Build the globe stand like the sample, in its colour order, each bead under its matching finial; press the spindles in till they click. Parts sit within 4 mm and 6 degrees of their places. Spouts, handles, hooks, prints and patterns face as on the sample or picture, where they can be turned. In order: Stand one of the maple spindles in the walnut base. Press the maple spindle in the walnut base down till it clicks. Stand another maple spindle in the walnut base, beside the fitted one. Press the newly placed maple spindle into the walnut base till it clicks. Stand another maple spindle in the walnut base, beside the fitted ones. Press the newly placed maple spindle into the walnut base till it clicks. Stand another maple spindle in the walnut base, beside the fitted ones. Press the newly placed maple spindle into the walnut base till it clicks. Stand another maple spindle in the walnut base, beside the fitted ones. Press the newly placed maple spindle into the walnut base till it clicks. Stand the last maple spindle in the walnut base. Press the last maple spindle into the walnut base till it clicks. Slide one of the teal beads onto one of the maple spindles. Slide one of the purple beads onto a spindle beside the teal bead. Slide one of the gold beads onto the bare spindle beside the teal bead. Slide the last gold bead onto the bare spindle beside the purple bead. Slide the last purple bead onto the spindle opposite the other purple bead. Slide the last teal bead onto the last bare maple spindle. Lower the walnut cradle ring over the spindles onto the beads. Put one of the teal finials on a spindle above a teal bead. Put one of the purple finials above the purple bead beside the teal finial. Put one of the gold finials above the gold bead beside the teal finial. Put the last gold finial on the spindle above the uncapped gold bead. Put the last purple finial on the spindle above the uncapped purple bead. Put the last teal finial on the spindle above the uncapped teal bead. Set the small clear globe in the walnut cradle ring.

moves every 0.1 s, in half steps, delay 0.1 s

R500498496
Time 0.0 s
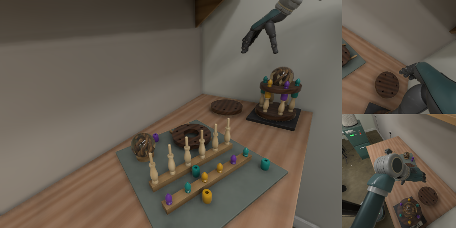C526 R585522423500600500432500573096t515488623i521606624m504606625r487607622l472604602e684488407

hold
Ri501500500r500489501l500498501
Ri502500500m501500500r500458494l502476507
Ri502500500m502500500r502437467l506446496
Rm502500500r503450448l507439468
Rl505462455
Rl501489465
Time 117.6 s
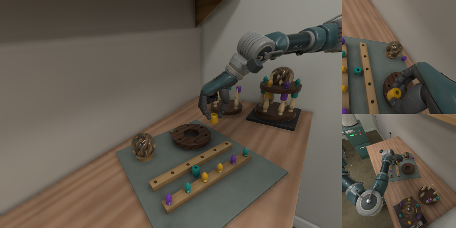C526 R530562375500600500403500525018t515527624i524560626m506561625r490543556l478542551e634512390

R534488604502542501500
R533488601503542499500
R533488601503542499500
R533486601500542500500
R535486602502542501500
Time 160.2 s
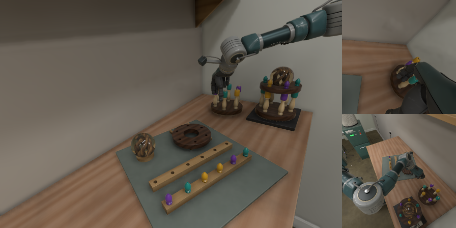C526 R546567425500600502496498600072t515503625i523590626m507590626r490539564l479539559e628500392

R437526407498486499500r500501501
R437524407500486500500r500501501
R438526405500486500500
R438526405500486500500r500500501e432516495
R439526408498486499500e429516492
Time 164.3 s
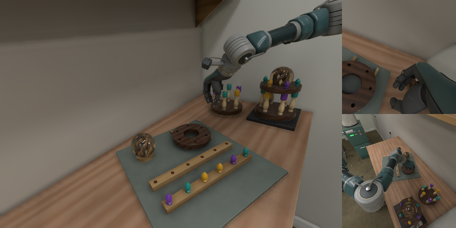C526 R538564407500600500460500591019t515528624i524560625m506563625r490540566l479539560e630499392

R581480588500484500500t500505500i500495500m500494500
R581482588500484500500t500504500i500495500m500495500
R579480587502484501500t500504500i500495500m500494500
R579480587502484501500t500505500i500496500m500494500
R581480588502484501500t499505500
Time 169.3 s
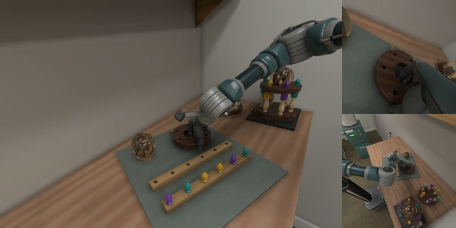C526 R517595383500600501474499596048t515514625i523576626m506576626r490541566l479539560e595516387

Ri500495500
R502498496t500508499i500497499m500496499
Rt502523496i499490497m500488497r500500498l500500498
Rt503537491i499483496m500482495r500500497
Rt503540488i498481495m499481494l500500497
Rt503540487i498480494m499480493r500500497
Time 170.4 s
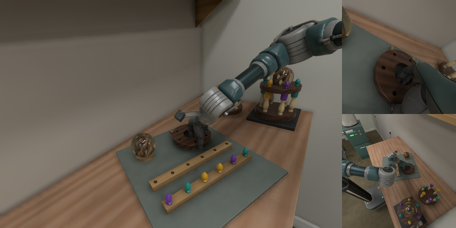C526 R517595383500600501474499596042t515515624i523572625m506573625r490541560l479540554e595516387

Rl500500498
R499498497
R499494497r500501498l500501498
R499486497
R501474498
R501464498
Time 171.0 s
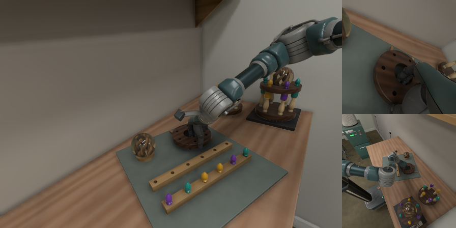C526 R517594383500600500474500596043t515515624i523572626m506573626r490542556l478541551e595515388

R501466498t503533492i499483496m500482494r499501499l500501500
R500480496t502531493i499484496m500483494
Rt503535490i499482495m499481493
Rt503539488i499481494m498480492
R501496498t504540487i498480494m498479492
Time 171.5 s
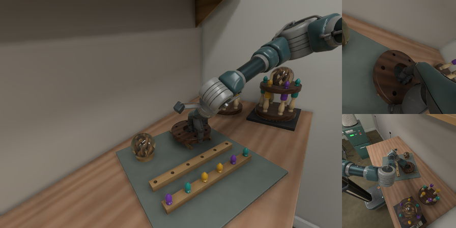C526 R517589383500600500474500596042t515515624i523572626m507573626r490543556l478542551e596513388

R501494498
R501480498
R503462499
R508434506
R517418515
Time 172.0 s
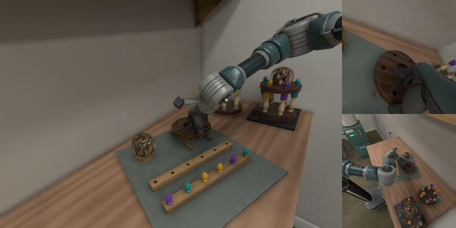C526 R517584383500600500474500597042t515515624i523572625m506573625r490543556l478542551e597511389

R533410537502496501500
R550422554502492501500
R567442570503486499500
R574462578503482499500
R576476583502482501500
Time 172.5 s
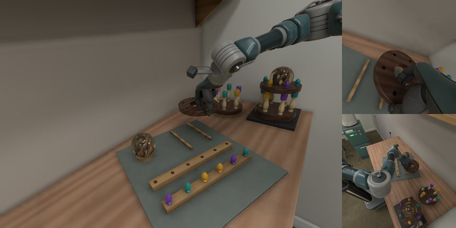C526 R528566396500600501467499594042t515515624i523572625m506573625r490543556l478542551e613501393

R576480583502484501500
R578482584502486501500
R578480584502486501500
R578480584502486501500
R578480584504484500500
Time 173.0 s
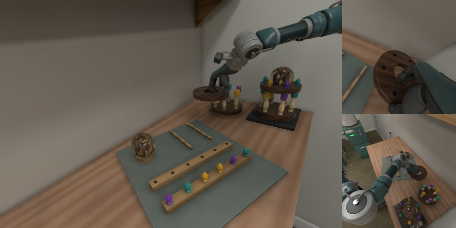C526 R547562418500600501455499589042t515515624i523572625m506573625r490543556l478542551e639498390

R578480584504486500500
R576480583502486501500
R576480583502486501500t503540487m500479491
R577482582502484501500
R574488578504484502500
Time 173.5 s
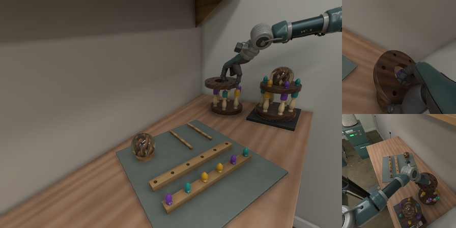C526 R566558440500600502444498583042t515515624i523572625m506573625r490543556l478542551e655497385

R567500570504486502500
R546520548503492499500
R525536522
R507528503
R501510498
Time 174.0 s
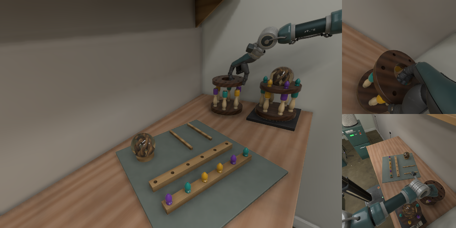C526 R578562453500600503437498578042t515515624i523572625m507573625r490543556l478542551e658498383

hold
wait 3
R498498495
hold
hold
hold
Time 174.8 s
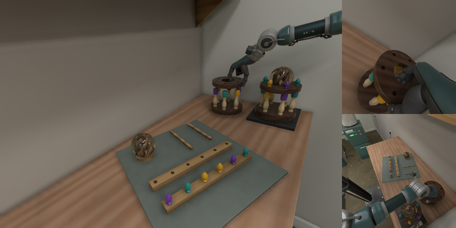C526 R578563453500600503437498578042t515515624i523572625m507573625r490543556l478542551e658498383

R500504496499498502500
R500512496
R500514496
R500510496
R500508496
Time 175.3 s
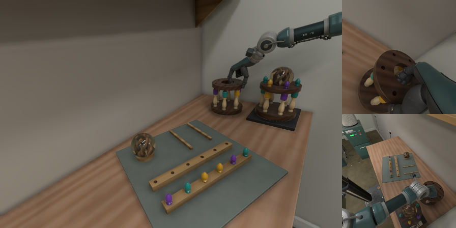C526 R578565453499600502437498577042t515515624i523572625m507573625r490543556l478542551e657498383

R502508496
R502504496
hold
hold
hold
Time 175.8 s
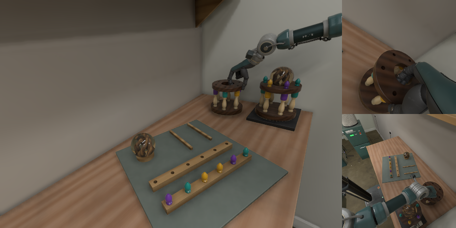C526 R578567453499600502437498577042t515515624i523572625m507573625r490543556l478542551e657499383

R500500496500500500500t502531493i500486497m499483494
R500502496t501511499i500495499m500494498
Rt500499500i500501500m500501500
Rt500499500i499501500m500501500
Rt500499500i500502500m500502500
R499498497t500499500i500502500m500502500
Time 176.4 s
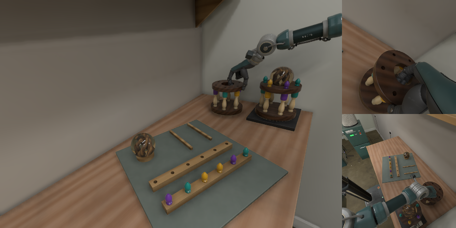C526 R578567453499600502437498577047t515513624i523574626m507575625r490543556l478542551e657499383

R499482497t500496500i500506500m500505500r500499501l500499501
R499464497t500492500i500510500m500510500r500499502l501498504
R502456496t500492500i500512500m499511500r500500505l500499503
R501462494t500496500i501508500r500499504l501498505
R500476496r500498506l500500503
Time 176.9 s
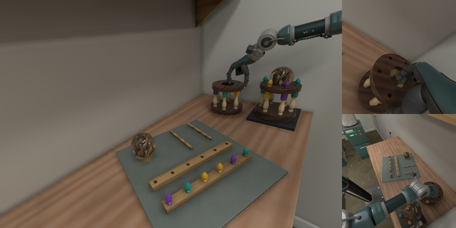C526 R578562453499600502437498577066t515505625i523586626m507586626r490542559l478541554e658498383

Rr500499505l500500503
Rr500499504l500500502
hold
Rl501500501
Rr500500501l501500501
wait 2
Rl500499501
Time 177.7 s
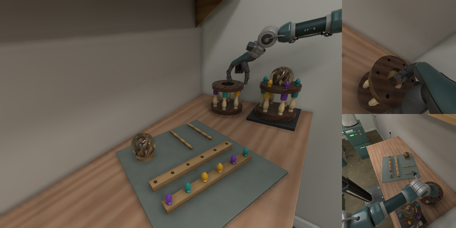C526 R578560453499600502437498577068t514505625i524588626m506588626r490540566l478539559e658498383

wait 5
R499476493t501503500i500498500m500497500
R495456487t501508500i500492500m500491500
R484448464500494500500t500511500i500489500m500488500
R474462437500490500500t500511500i500489500m500489500
R463494417500486500500t500509500i500495500m500495500
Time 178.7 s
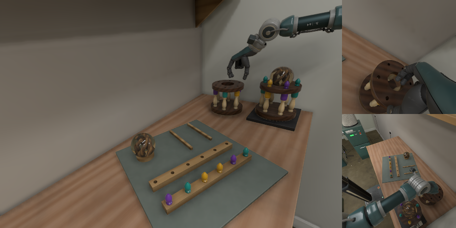C526 R576552449499600502435498576050t515513625i524579626m506578626r490540566l478539560e660497382

R458522406500484500500t500503500i500496500m500497500
R457542403498482499500t500503500
R457544403498482499500t500503499i500496499m500496499r500500499l501500499
R457544403498482499500t500501500i500499500m501500500r500501500l501500500
R457542403498484499500m500501500
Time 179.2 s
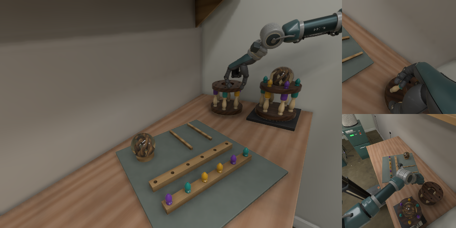C526 R566559426499600501425499566036t515521624i524572625m506572625r490540566l479539559e662497381

R459542402498482499500i500501500
R462542401500480500500
R467540399500478500500
R471538396500478500500
R476538394498482499500e478498514
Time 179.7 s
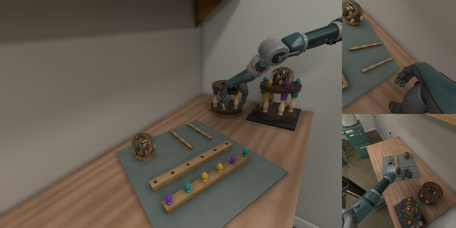C526 R557570402500600501415499553038t515520625i524573625m506574625r490541566l479539560e658499383

R481536394498488499500e471498515
R485532394500492500500
R493532391500494500500
R499528392498494499500
R503524398498494499500
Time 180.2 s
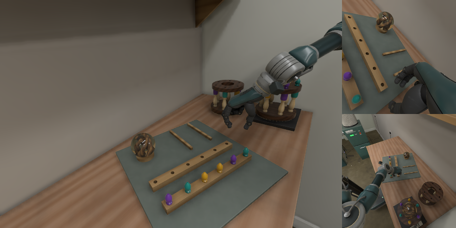C526 R553578376500600501410499544038t515520625i524573625m506574625r490541566l479539560e651501386

R506518415
R507512437500496500500
R505506465
hold
hold
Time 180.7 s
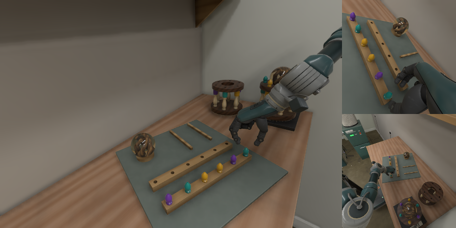C526 R555582360500600500409500541038t515520625i524573625m506574625r490541566l479539560e646505388

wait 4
R501500498
hold
hold
hold
R502516496t500506500i500495500m500495500
R502534496499500502500
R500546496t500506500i500495500m500495500
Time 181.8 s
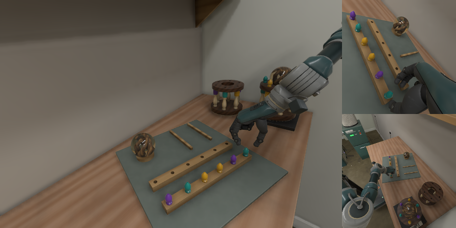C526 R555584361500600500409500542033t515523625i524570625m506571625r490541566l479539560e646506388

R499542497t500505500i500495500m500495500e497526497
R499526497t500505500i500495500m500495500e507524494
Rt500505500i500495500m500495500
R501498498502500501500t500505500i500495500m500495500
Rt500505500i500495500m500495500
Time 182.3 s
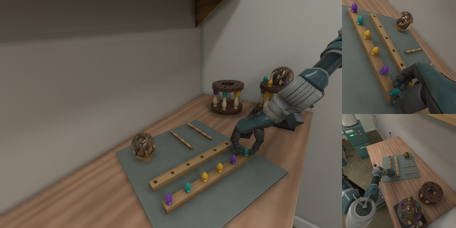C526 R555591361499600499409500541017t515531625i524563625m506563625r490541566l479539560e645511387

Rt500505500i500495500m500495500
R500500496t500500499i499500500m500495500
Ri500501500m500494500
Rt500508498i499496499m500498499
Rt501516496i499492498m500496497r500500497l500500498
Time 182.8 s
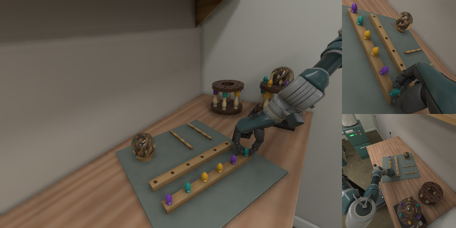C526 R555591361499600500409499541013t515531624i524561626m506557626r490541566l479539560e645511387

Rm500497497l501500497
Rt501515496i499492498m500494497r500500497
R501492498t501515495i498491497r500500497l501501497
R501480498r500500497
R501466503r500500497l500500498
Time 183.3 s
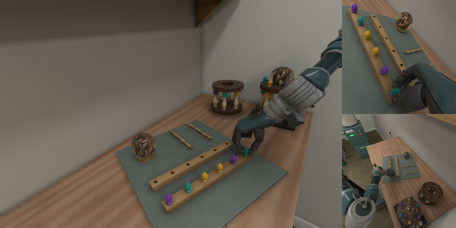C526 R555590361499600500409499541010t515534624i524560626m506558625r490540562l479539556e645511387

R501456507r500500497l500500498
R505452527500506500500
R511450552500518500500r500501497l500501498
R516448576500526500500
R519444588500530500500
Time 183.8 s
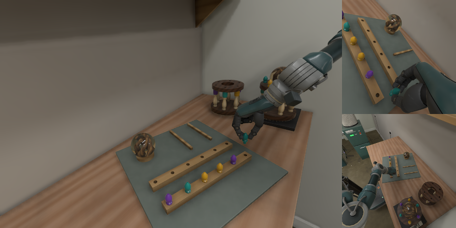C526 R556579368499600500412499548010t515534624i524560626m506558625r490541558l479540553e651505386

R518438594502530501500t502514496r500501499l500501499
R518438594502530501500
R518438594502530501500
R520438595501530498500t502515495r499501499l500501499
R520438595501530498500
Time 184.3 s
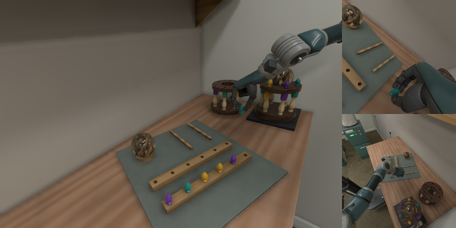C526 R561564392499600500428499569010t515534625i524560626m506558625r490542557l478541551e660499382

R521438593502530501500
R520440595502530501500
R522440596502532501500
R519446597502534501500
R519456597502536501500
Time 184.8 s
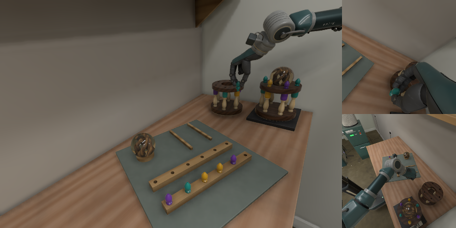C526 R566550417499600501449498586010t515534625i524560626m506558625r490543556l478542551e661497381

R520466595500538500500t502515495i499490497
R520474595503538499500
R521486598503534499500m499493497e467498518
R521496602503528499500t503517494i498489496m499492496e465498519
R523508608502526501500t503519493i497488495e460502519
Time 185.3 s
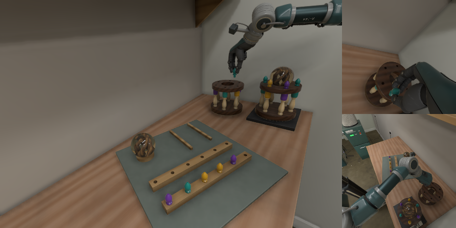C526 R570543443499600501477498597009t515535624i525560626m506557625r490543556l478542551e655497385

R523520608502528501500t503520493e453506520
R522532605502528501500
R521540598503528499500i497487495
R519542584503524499500
R515536562503520499500
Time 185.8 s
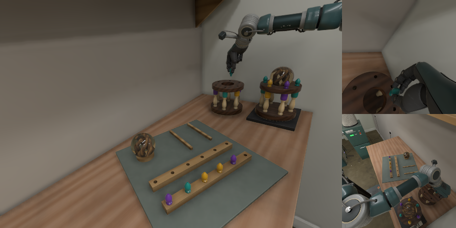C526 R576550469499600502501498600008t515535624i524560626m505557624r490543556l478542551e642498389

R509524537502512501500
R504512515
R502502501503502499500
hold
hold
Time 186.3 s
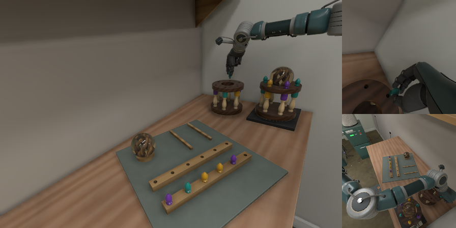C526 R577555477500600503509497600008t515535624i524560626m505557624r490543556l478542551e635500391

hold
hold
R501504494500500504500
R503510493501500507500
R503512493501500507500
R502508496
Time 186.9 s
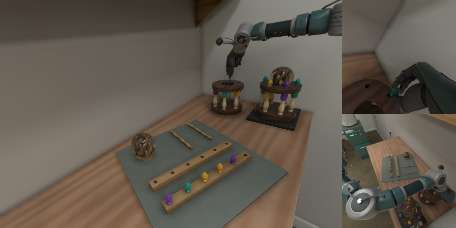C526 R577556477497600503509497600008t515535624i524560626m505557624r490543556l478542551e636501391

R500508496
R500508496
R500510496
R502510496
R502510496i497486495m500494498
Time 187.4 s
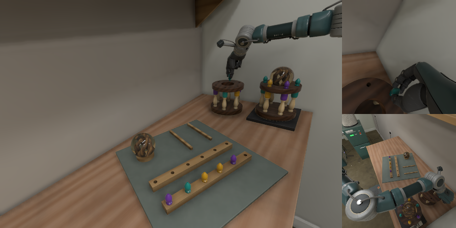C526 R577558476496600503509497600008t515535624i524560626m505557624r490543556l478542551e636501391

hold
hold
hold
hold
hold
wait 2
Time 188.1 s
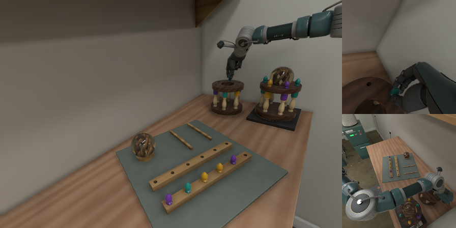C526 R577559476496600503509497600008t515535624i524560626m505557625r490543556l478542551e636502391

R501508498
R501512498
R500516496
R500516496
R500518496
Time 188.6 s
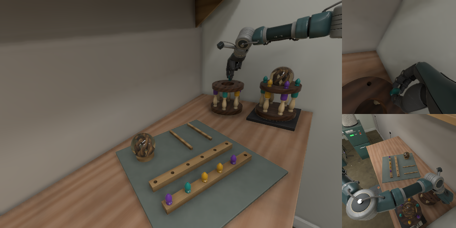C526 R577560477495600503509497600008t515535624i524560626m505556625r490543556l478542551e636502391

R502520496
hold
hold
Rt502519493i497485494m500496498
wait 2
R500516496t501510497i499493498m500498500
R500512496t501500500i500501500m500500501
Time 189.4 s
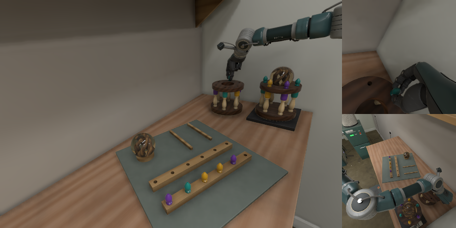C526 R577561477495600504509497600008t515535624i524559625m505556624r490543556l478542551e636503391

R500508496t500499500m500501500
R499498497t500499500i499502500m500502500
R498476495t500499500i500502500m500503500
R499454493t501498500i500503500m500503500
R499432488t501492500i500507500m500509501r500500503l501498502
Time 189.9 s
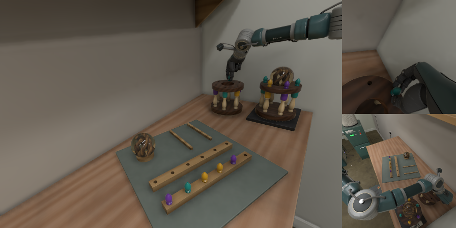C526 R577561477496600503509498600013t514532625i524562626m505558625r490543556l478542551e636502391

R498422481500498500500t501488500i500511500m500513501r500499504l500499503
R492430461500490500500t500490500m501512501r500498507l501498506
R482448439500480500500i500504500m501507500l500499504
R476474414500472500500r500501503
R471494396501470498500r500500502l500500502
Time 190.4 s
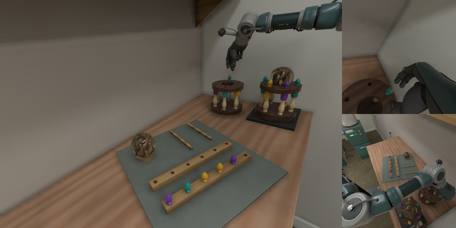C526 R575545470496600503502497600037t515521625i524573626m506573626r490541563l478540556e642498389

R470510389499470497500r500500502
R468516388498472499500r500499502
R468520393498474499500l501500501
R469524395498474499500
R472524403498470499500r500500501
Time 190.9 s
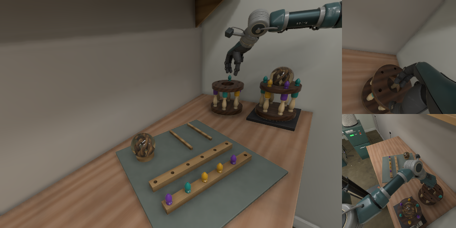C526 R568547444496600502478497597038t515520625i524573626m506573625r490540565l478540558e652498385

R474526409498466499500l500499501
R474530409501462498500
R472534403501460498500
R472536399499462497500
R470538398498466499500
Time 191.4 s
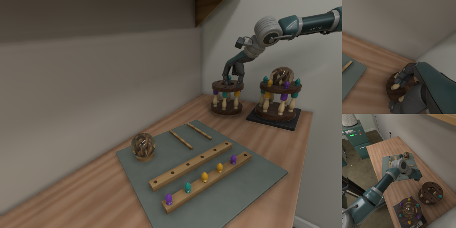C526 R561554421497600502450497587038t515520625i524573626m506573625r490540566l478539560e657499383

R469540395498466499500
R469542395500466500500e490504507
R471542396500468500500e482502510
R469540395500468500500e475510511
R471542396499468497500e470520513
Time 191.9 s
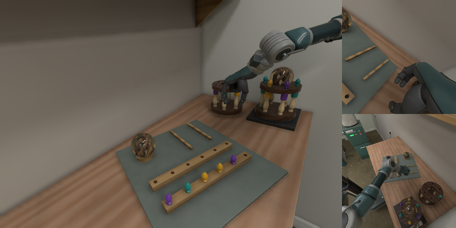C526 R554565395498600501427498568038t515520625i524573626m506573625r490540566l478539560e654500385

R469542395499466497500e465522515
R471542396498468499500e458524514
R471540396500468500500e452528513
R472540399501468498500e448532513
R472538403501470498500e441530513
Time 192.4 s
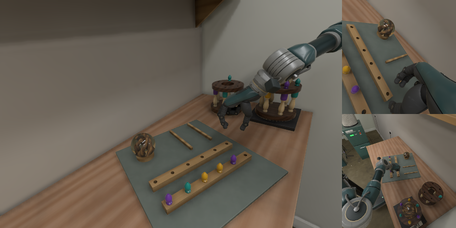C526 R547575370499600500411499545038t515520625i524573626m506573625r490540566l478539560e644506388

R478532419500476500500
R484522440500482500500
R493510468500490500500
R498504486
hold
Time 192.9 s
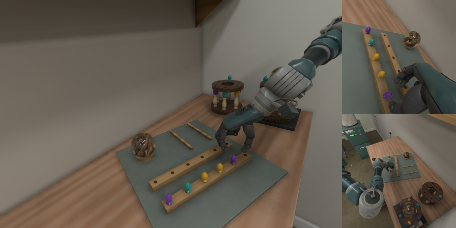C526 R542582353500600500404500527038t515520625i524573626m506573625r490540566l478539560e633512390

hold
hold
R499516497t500506500i500494500m500495500
R500534500
R501546498t500506500i500494500m500495500
R501542498t500505500i500494500m500495500
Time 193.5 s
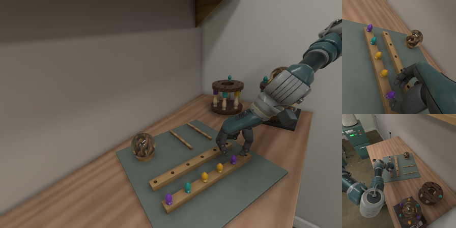C526 R542587353500600500404500527029t515525625i524568626m506569625r490540566l478539560e632514390

R502526496t500505500i500494500m500495500
Rt500505500i500494500m500495500
Rt500505500i500493500m500495500
Rt500505500i500494500m500495500
Rt500501500i499497500m500494500
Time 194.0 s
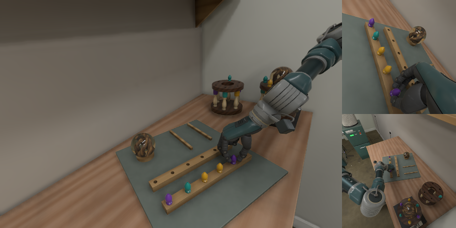C526 R542591353500600500404500527014t515531625i524559626m506561626r490540566l478539560e631516389

Ri499499499m500494500
Rt500503499i499497499m500499499
Rt501512497i499493498m500498498r500500499l501500499
Rt502518495i499490497m500495497r500500497l501500497
Rm499494497
